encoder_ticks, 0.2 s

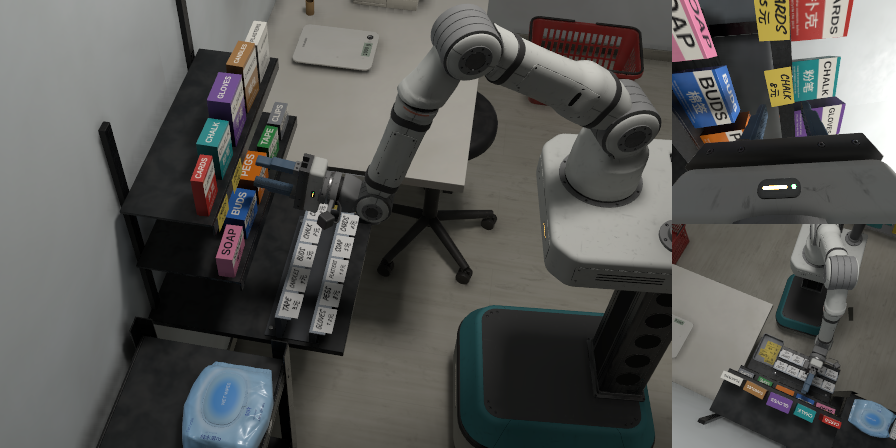R joints -17 50 114 23 -83 83, 730 116 307, 98 -11 14, -14 2 99, 48. Torso joints 585. Camera 487 1201 1446, 6 -65 -76, -100 -9 0
1852,2620,3340,2314,1102,2997,48,585

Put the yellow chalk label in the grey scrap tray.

1854,2624,3336,2310,1099,3000,48,585
